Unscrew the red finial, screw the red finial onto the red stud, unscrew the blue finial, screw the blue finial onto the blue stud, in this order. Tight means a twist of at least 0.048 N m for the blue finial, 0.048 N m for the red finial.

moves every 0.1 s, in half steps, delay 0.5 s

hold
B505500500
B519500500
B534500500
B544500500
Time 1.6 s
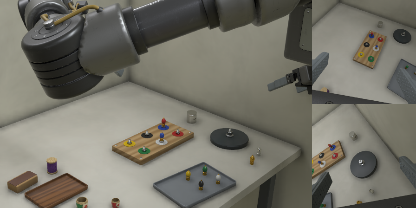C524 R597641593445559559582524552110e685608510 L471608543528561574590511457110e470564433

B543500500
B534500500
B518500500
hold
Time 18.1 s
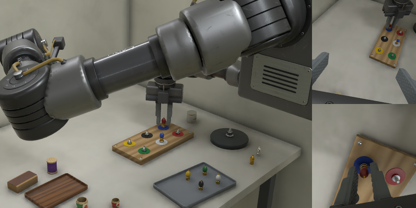C524 R513684619500600499597500476021e578631585 L455634557528561574590511457110e454589447

R501502501500618500500
R500500500500618500500
R500498500500620500500
R500500500500618500500
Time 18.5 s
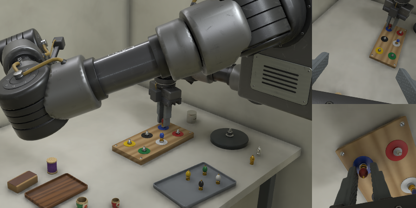C524 R513684619500600499538499407021e580633582 L455634557528561574590511457110e454589447

R500500500500618500500
R500500500501618499500
R500500500501618499500
R500500500500620500500
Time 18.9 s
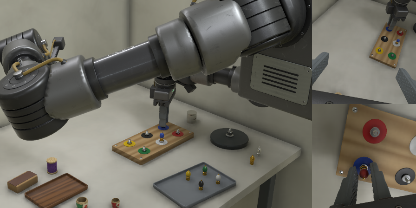C524 R513685619500600500457500410021e581634582 L455634557528561574590511457110e454589447

R500500500500620500500
R500500500500620500500
R500500500500618500500
R500500500500618500500
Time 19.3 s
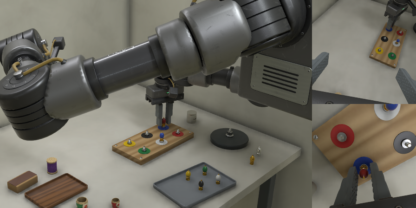C524 R513685619500600500408500462021e580633582 L455634557528561574590511457110e454589447

R500500500500618500500
R500500500501618499500
R500498500501618499500e472480495
R501500499500612500500e487490498
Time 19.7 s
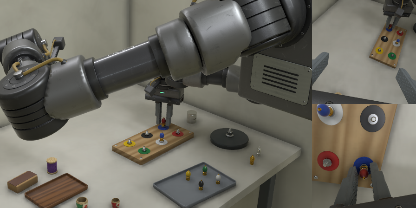C524 R513685619500600500410500543021e577631582 L455634557528561574590511457110e454589447

R501500501500574500500
Re501500501
R500500500
R501502499500500500479
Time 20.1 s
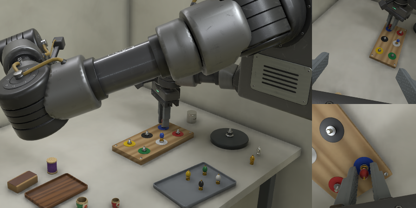C524 R513685619500600500482500598021e569626582 L455634557528561574590511457110e454589447

R500500500500500500500
hold
hold
R500498500500492500500
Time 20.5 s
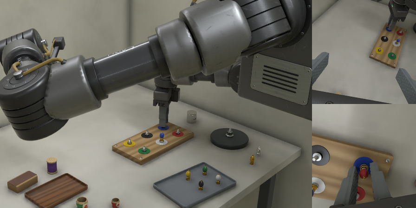C524 R513685619500600500525500597021e569625581 L455634557528561574590511457110e454589447

R500498500500454500500
R500498500500412500500
R500496500500388500500
R500496500500382500500
